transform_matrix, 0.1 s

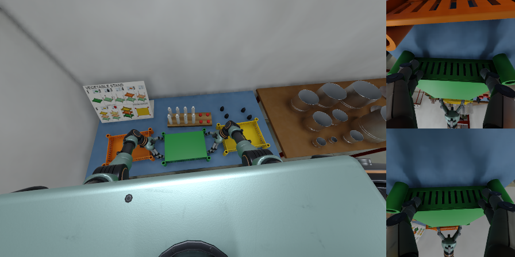R 427 -147 51, -6 55 -83, -100 -7 3, 116, tips 0 -68 146, 12 67 147, -12 63 148. L 427 181 51, -6 -53 -84, 100 -6 -4, 116, tips 0 68 146, 12 -68 147, -12 -63 148. Base. Camera 118 -7 932, 45 -5 -89, -11 -99 0
right matrix: 0.038 -0.997 -0.061 0.427 -0.829 -0.066 0.555 -0.147 -0.557 0.029 -0.830 0.051; gripper: 0.116; thumb: 0.000 -0.068 0.146; index: 0.012 0.067 0.147; middle: -0.012 0.063 0.148
left matrix: 0.035 0.997 -0.065 0.427 0.843 -0.064 -0.535 0.181 -0.537 -0.036 -0.843 0.051; gripper: 0.116; thumb: 0.000 0.068 0.146; index: 0.012 -0.068 0.147; middle: -0.012 -0.063 0.148
base: 0.000 0.000 0.000

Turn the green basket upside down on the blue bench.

right matrix: 0.038 -0.998 -0.060 0.426 -0.830 -0.064 0.555 -0.153 -0.557 0.029 -0.830 0.075; gripper: 0.117; middle: -0.012 0.064 0.148
left matrix: 0.036 0.997 -0.061 0.426 0.843 -0.063 -0.535 0.184 -0.537 -0.032 -0.843 0.075; gripper: 0.118; middle: -0.012 -0.065 0.148
